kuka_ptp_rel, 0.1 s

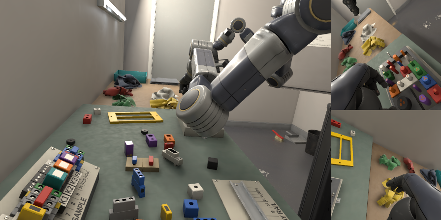R joints 92 52 -60 122 60 -95 8, 382 -371 1074, 0 0 -100, 100 0 0, 96, tips 15 -12 123, 21 106 124, 4 106 125, -13 107 122, -28 104 102. L joints 9 41 -68 101 38 -75 4, 374 -116 957, 0 0 -100, -39 92 0, 26, tips 15 -19 124, 15 -75 125, 6 -44 74, -10 -41 65, -21 -39 59. Torso joints 648. Base. Camera 183 762 1179, 31 -91 -28, -94 -34 8

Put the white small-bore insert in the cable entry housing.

R: PTP_REL {A1 0.05, A2 -0.05, A3 -0.03, A4 -0.05, A5 -0.01, A6 0.04, A7 -0.09}
L: PTP_REL {A1 5.99, A2 -1.06, A3 -2.15, A4 2.52, A5 3.58, A6 -0.87, A7 -6.02}
